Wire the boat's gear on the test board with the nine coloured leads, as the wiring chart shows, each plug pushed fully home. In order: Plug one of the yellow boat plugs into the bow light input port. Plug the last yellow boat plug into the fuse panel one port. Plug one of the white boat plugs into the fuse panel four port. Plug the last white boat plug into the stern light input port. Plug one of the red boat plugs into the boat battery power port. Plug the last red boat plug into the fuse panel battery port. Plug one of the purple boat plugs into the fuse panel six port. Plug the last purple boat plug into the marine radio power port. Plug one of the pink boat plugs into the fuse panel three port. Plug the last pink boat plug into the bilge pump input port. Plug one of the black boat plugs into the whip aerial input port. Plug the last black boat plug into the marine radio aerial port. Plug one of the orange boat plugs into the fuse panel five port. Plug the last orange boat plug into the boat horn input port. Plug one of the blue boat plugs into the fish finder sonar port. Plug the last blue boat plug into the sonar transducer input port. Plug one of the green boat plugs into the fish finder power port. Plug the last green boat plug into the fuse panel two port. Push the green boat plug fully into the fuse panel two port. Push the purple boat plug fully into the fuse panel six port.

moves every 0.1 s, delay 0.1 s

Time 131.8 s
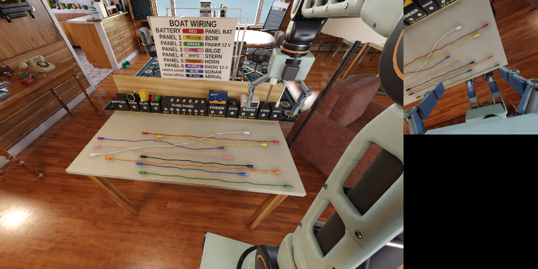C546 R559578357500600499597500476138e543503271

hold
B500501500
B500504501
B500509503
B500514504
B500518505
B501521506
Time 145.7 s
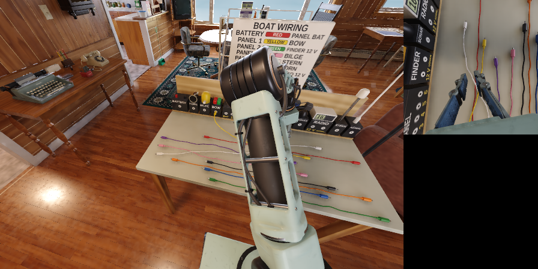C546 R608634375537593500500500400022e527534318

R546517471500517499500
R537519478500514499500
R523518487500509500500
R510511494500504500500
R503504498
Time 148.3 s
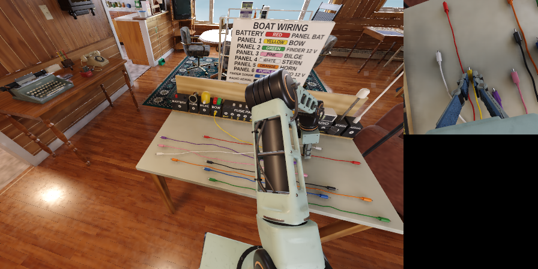C546 R630648366537593492478500402013e540544326

R472462527500481500500
R459467531500478500500
R453475531500477500500e475481483
R449482531500475500500e476483483
R446487530499474500500
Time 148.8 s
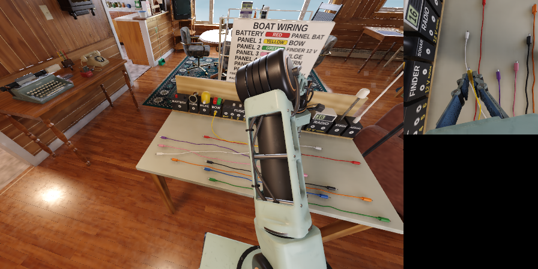C546 R609632382537593508520500402013e529532317

R446491530499474500500
R447494529500474500500
R447497528500474501500
R447499529500474501500
R446501530500474501500
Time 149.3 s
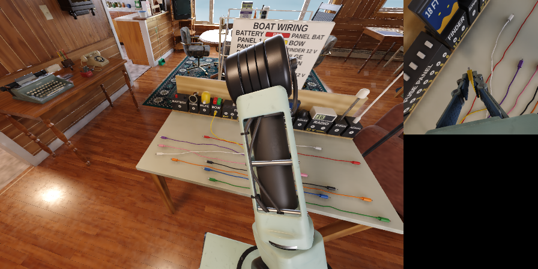C546 R579629397529593523564499423013e523526310

R444504531501474500500
R446507531501475500500
R447511532500475501500
R452517532500477501500
R458522531500480501500
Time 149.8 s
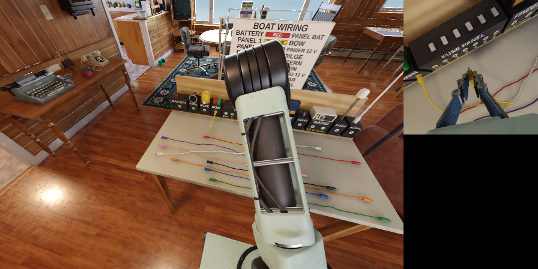C546 R550634414515593534592499461013e522530314

R473524525501485501500
R489522518501491501500
R499513510501496501500
hold
hold
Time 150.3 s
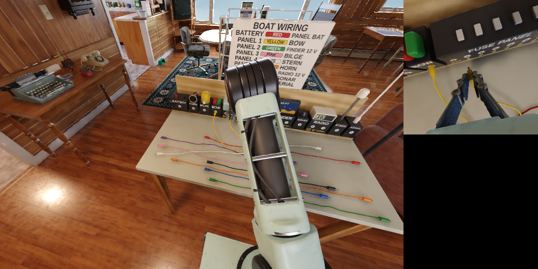C546 R543642423509593536597500476013e524537320

hold
R503500505
R505500510
R506500512
R505500512
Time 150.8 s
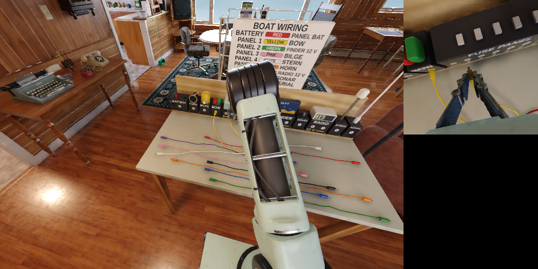C546 R544642426509593536597500475013e526540322

R504499513
R504500513
R503500513
R504499513
R503499512
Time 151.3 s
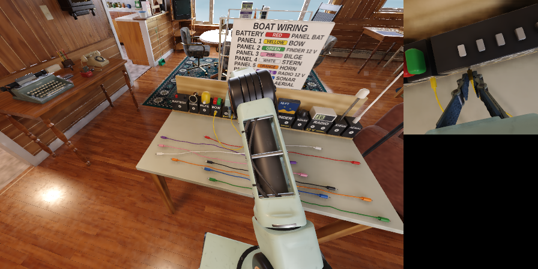C546 R546642432509593535597500475013e528546327

R502499508
R500498503503500499500
R500498499
R500498499
R500499499
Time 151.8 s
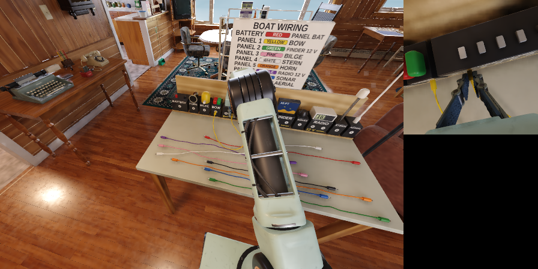C546 R546642432509593537597500475013e527545325

hold
hold
R500499499500500500514
R500499499500500500509
hold
hold
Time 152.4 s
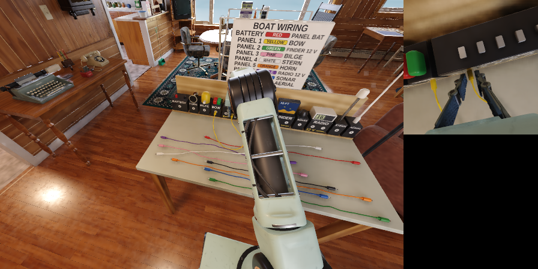C546 R546642432509593537597500475022e527544325

R497492496500498500500e496495496
R493479489500495500500e496482488
R480471479500488500500
R463475469499480500500
R452483464499475500500
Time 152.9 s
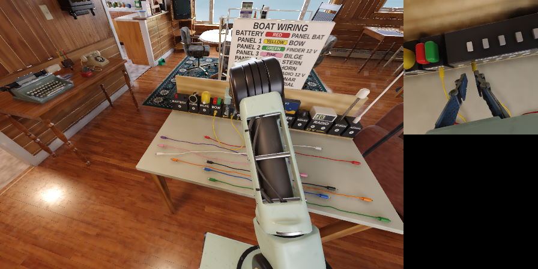C546 R537632423503593538600500493022e526533317

R447489463499472500500
R447494464499471500500
R449497467499471500500
R450499468499471500500
R451501469499471500500
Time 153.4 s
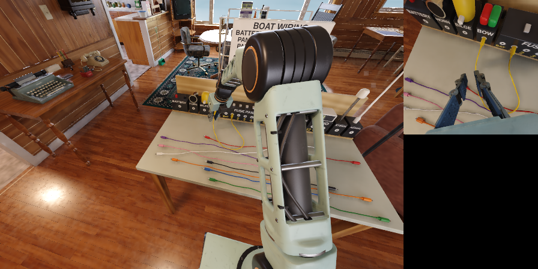C546 R510629404484593534590499544022e529520304

R451503470499471500500
R451503470499471500500
R450504469499471501500
R451506470499472501500
R450508469499471500500
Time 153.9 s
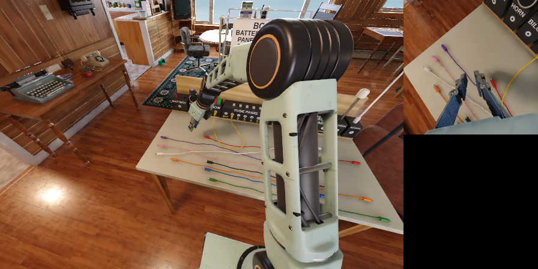C546 R483630387469593520554500584022e530519303

R448510468500471500500
R446513468500471501500
R448517469499473501500e483514513
R454520474499477500500e481516513
R466522481500483500500
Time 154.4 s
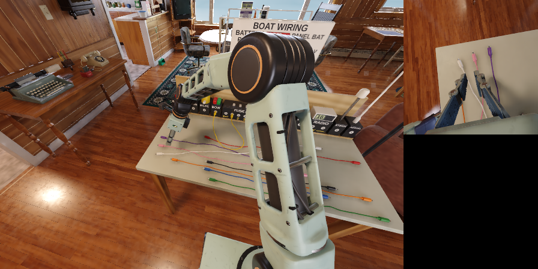C546 R456638371463593502506500600022e523525308

R482517491500490501500
R493508496500496501500
R499501500
R500499500500500500500
hold
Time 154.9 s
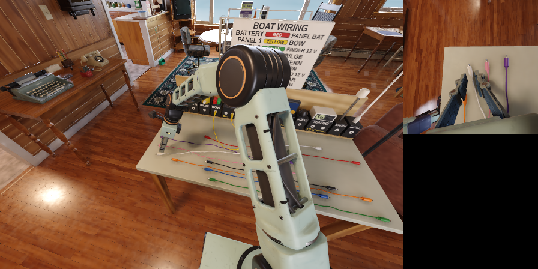C546 R451643368463593499496500600022e521528311

hold
R497513499
R493525498
R491527498
R493518500
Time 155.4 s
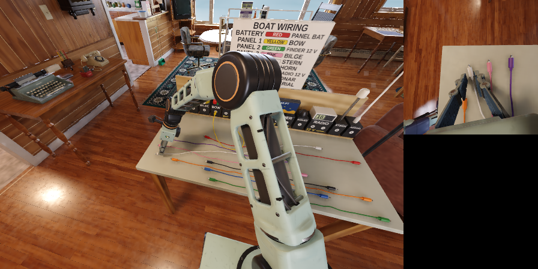C546 R448651367463593498496500600022e519532314

R496510500
hold
hold
hold
R500500500500500500486
hold
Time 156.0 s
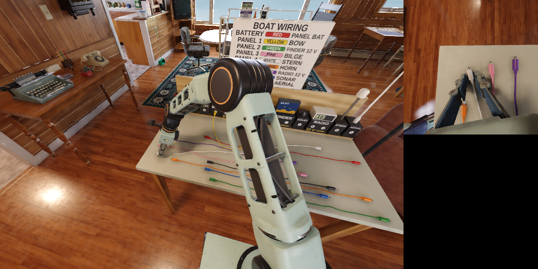C546 R447653368463593499496500600022e518534315

hold
hold
hold
hold
R503492503500502500500
R507478508500505500500
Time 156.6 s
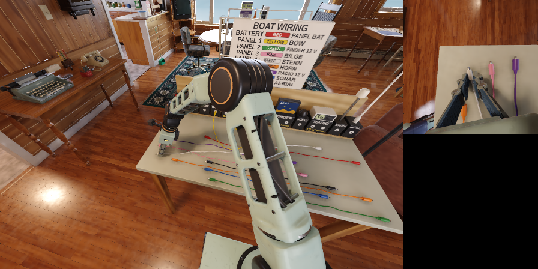C546 R447653368463593499497500600013e518533315

R518467514500511500500
R534463520500517500500
R548466523500521500500
R556473522500523500500
R560480522500525500500
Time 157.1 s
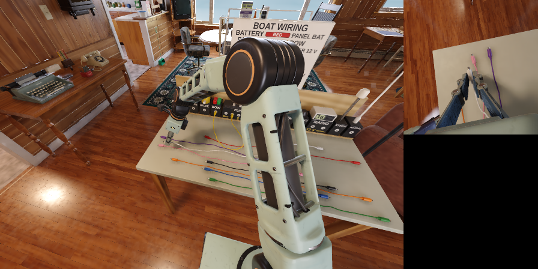C546 R464636377464593510525500597013e526522305

R563484521500526500500
R563489520499527500500
R564492520499528500500
R564494519500527499500
R565496519500527499500e503495494
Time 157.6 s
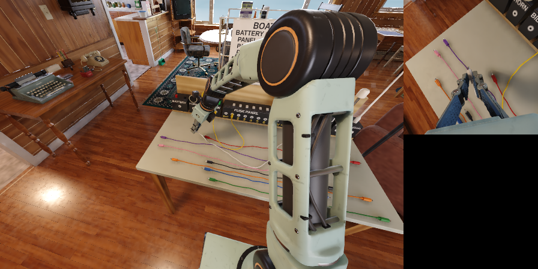C546 R498629388472593525569501573013e534516299

R565498519500528499500
R564501519500528499500
R564503519501527499500
R566504520501527500500
R564507519500527500500
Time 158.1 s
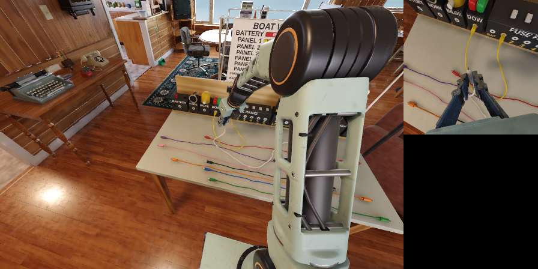C546 R533629399489593536596500529013e537517301

R565510520500526499500
R561514521500524499500
R558519523501522499500
R547522522501518499500
R530523519501512499500
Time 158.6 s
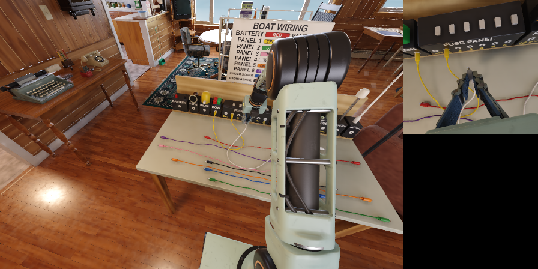C546 R566637411505593536599500485013e540528314

R514517513501507499500
R504509506
hold
R499500499500500500500
R499500500
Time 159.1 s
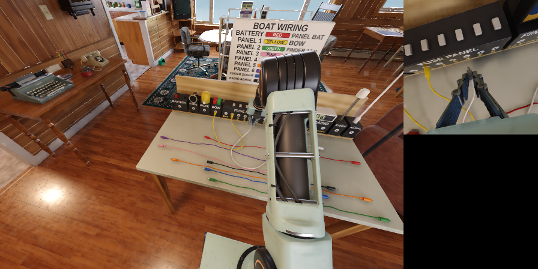C546 R572643415509593536597500476013e540533318

hold
R501500503
R504500509
R506500513
R506500514
